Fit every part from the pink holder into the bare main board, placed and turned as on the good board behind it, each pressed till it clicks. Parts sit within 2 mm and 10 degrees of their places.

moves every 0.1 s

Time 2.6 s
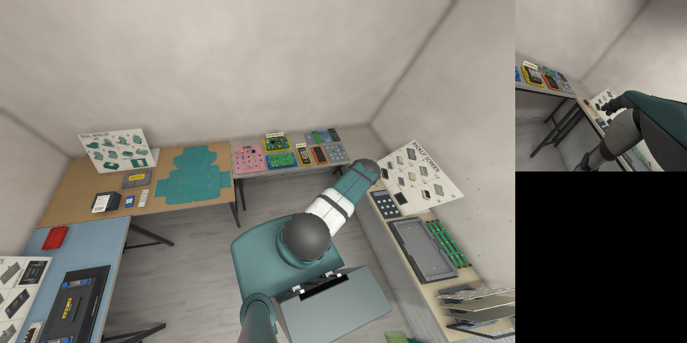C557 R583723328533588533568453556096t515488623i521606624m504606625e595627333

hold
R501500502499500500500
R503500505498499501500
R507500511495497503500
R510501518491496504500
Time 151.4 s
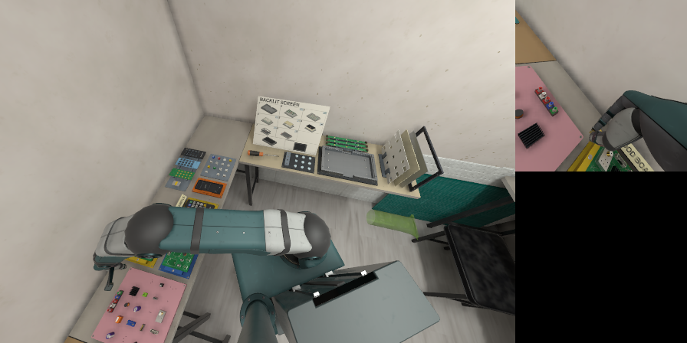C557 R363699266509600499400509498000t515536624i516555626m506544568e452585274

R519500514515473487500
R520500515515471487500
R521500516513471486500
R521501516511470485500
R521501516510469485500
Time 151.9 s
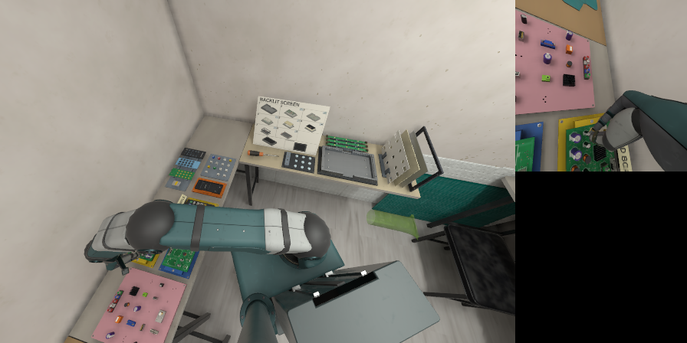C557 R373699275523592530416535459000t515536624i516555626m506544568e452585276

R522501516508469486500
R523500515506469486500
R523500514504468486500
R523501513503468485500
R523501513501468485500
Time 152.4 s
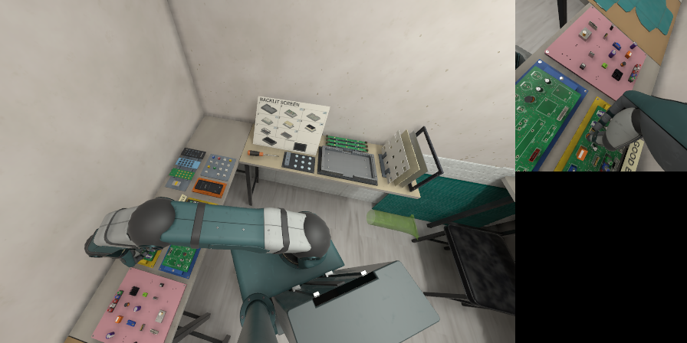C557 R386699284519581556468559426000t515536624i516555626m506544568e452586278

R524500512499468485500
R524500511497468486500
R524499510495468486500
R524499508494469485500
R524499507492469485500
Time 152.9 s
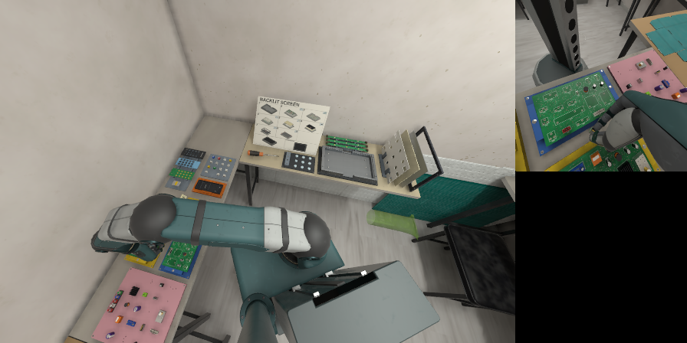C557 R398699290505581558530554422000t515536624i516555626m506544568e452586279

R523500505490469486500
R523499504489470486500
R523499503487471486500
R523499502485472486500
R522499501484473487500
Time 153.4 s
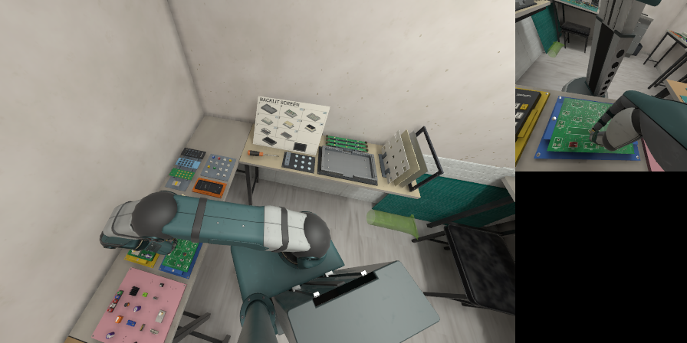C557 R410699292499592539579525444000t515536624i516555626m506544568e452586281

R519500500485477488500
R515501499486481490500
R511507499489486492500
R508513499492491495500
R504517499496495497500
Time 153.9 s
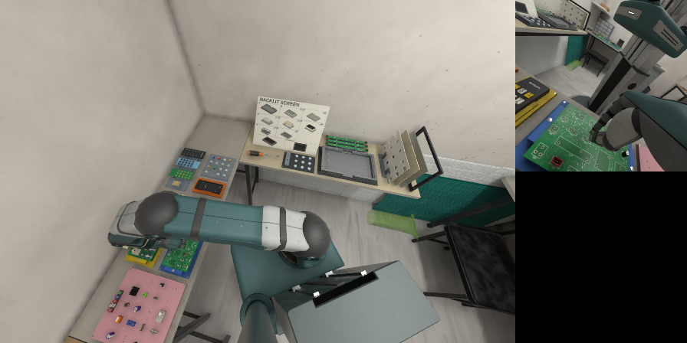C557 R417702291505598518595501470000t515536624i516555626m506544568e451590283

R502519499
R501516499
R500512500
R500506500
hold
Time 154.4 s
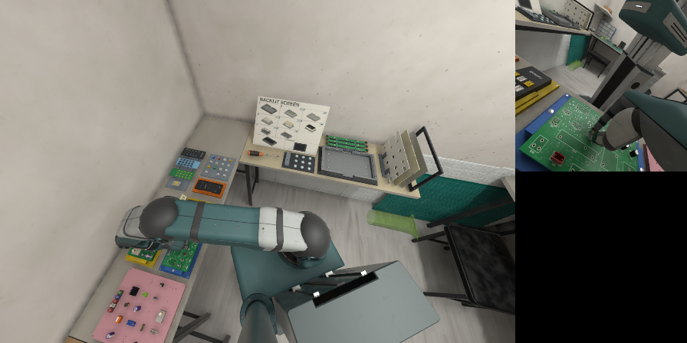C557 R418709290506598517596499471000t515536624i516555626m506544568e449596283

hold
hold
hold
R500500501
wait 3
R500501500
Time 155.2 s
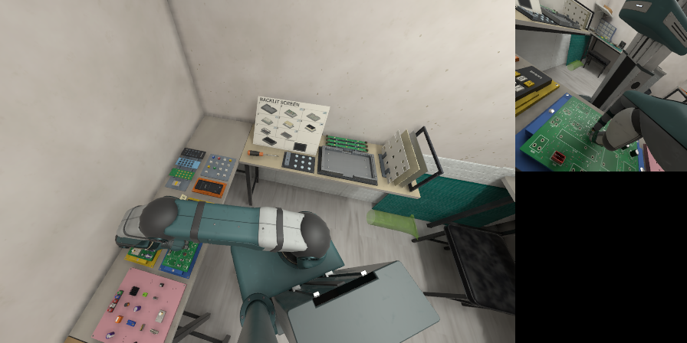C557 R418709291506598517596499471000t515536624i516555626m506544568e449596283

R501502500500500501500
R501502500
R500502501
R500503501
R500502500
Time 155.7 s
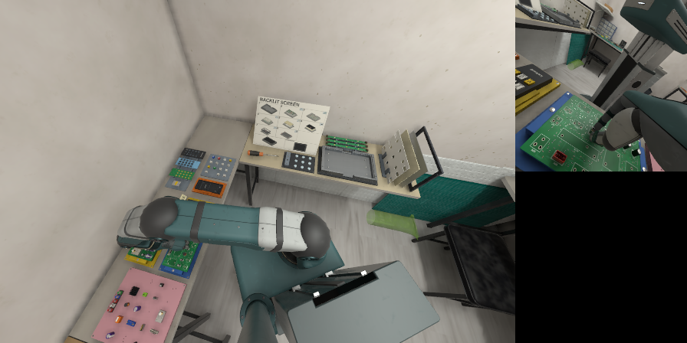C557 R418711291505599517596500471000t515536624i516555626m506544568e449596283

hold
hold
hold
Rt501503499i500498499
Rt500499500i500499500
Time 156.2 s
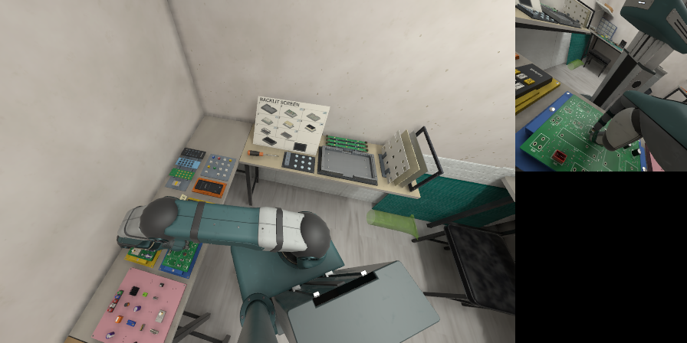C557 R418711291505598517596500471000t515536624i516556626m506544568e449596283

Rt500498500i500502500
Rt500496500i500504500
hold
Ri499504500
Rm500500502
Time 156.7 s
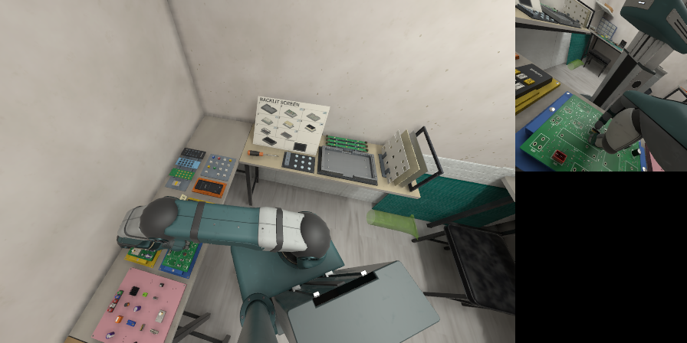C557 R418711291505598517596500471005t515532624i516560626m506544568e449596283

Rm500499504
R500499500t500501500
R500496500m500499503
R501493500m500500502
R501492500m500500502
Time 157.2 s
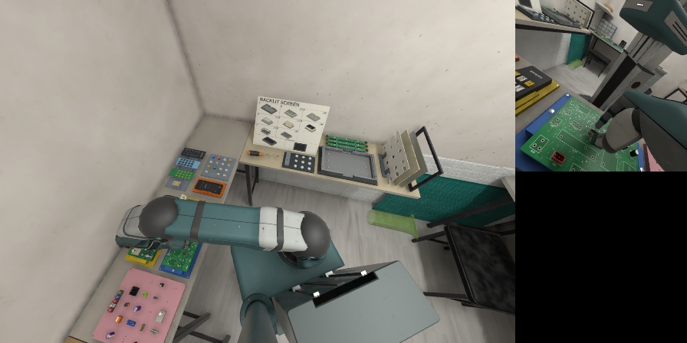C557 R418709291505599517596500471004t515533624i515561626m507543573e449595283

R501494500m500501502
hold
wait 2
Rt500505500i501494500
R500500500
Rt500505500i501494500
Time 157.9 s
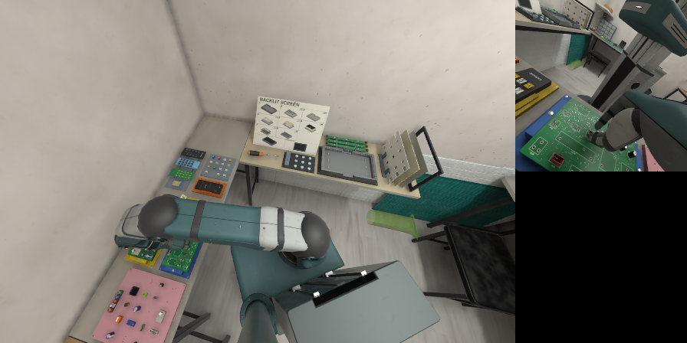C557 R418708291505598517596500471000t515536625i516557626m507544574e450594283

Rt500505500i501494500
R500502500t500505500i500495500
R500505500t500505500
R500507500t500507498i501492497m500500499
R500507500t501509497i502490497m500500497
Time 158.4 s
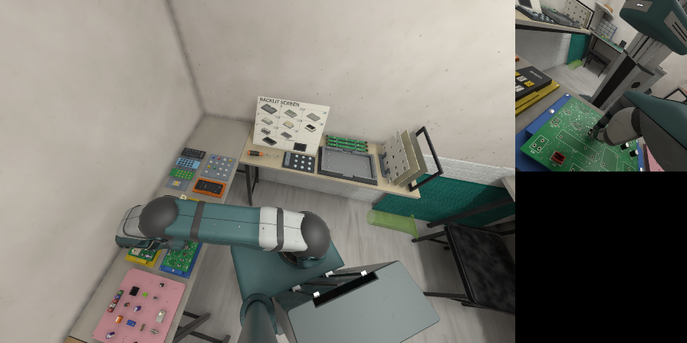C557 R418709291505598517596500471000t515541625i517552626m507544574e449595283

R501506500t501512496i502488496
R501506500t501507498i501495498m500500497
R500507501t502519493i503484493m500500497
Rt500510497i501493497m500500497
R501507500t500503499i500501500m499500500
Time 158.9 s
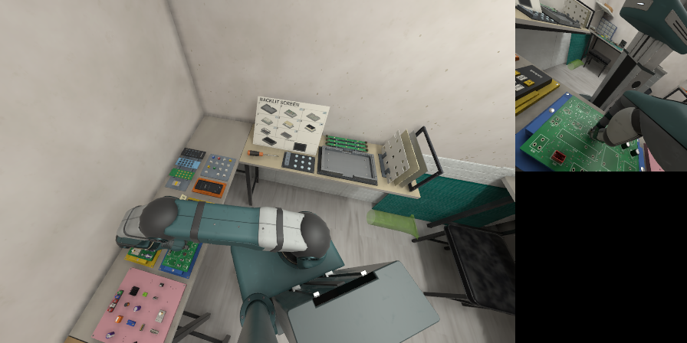C557 R417710291505598517596500471000t515540625i517549625m507544569e449596283

Rm500500503
Rt503529487i505474487m500499500
R501508501m500500497
Rm500500497
Rm500500497
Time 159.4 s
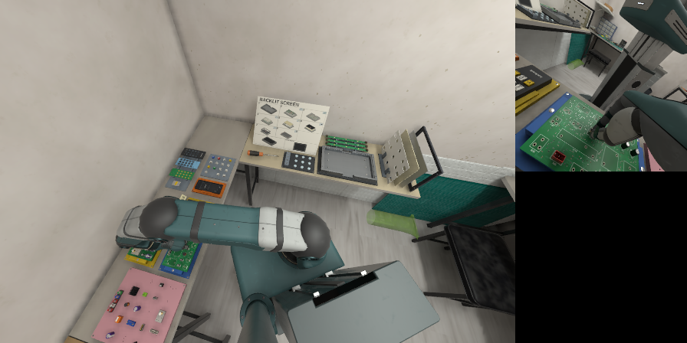C557 R417710291504598517596501471000t515542624i517550625m506544568e449596283

Rt502525489i504476489m500500497
Ri504477489
Rt502521492i503481492m500501497
R500501500t502518493i503483493m500500499 B500500500
R501501501t501508497i501494497m500500504
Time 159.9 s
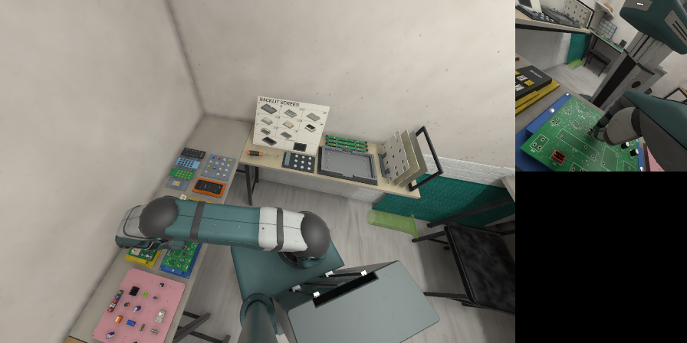C557 R417709291504598517596501471000t515541625i517550625m506544564e449596283

R501503501t500496499i499507500m500500506
Rt500492499i498514501m500501507
R501502501t500492500i498510500m500500506
R501498501i499507500m500500502
R501493500t500496501i500501500m500500502
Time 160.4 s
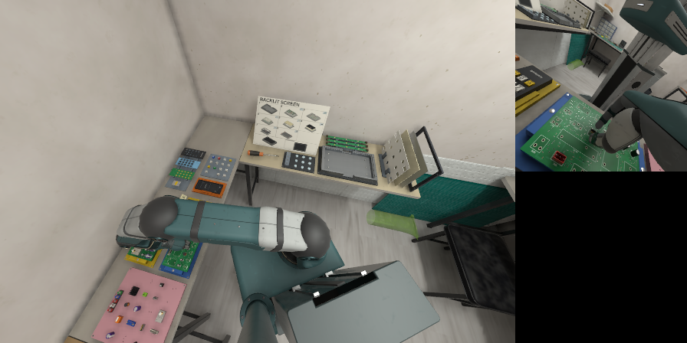C557 R418710291505599516596500471004t515534624i515561625m506544573e450595283

R500489500t500499500m500500501
R500487500
R500486500
R500489500
hold
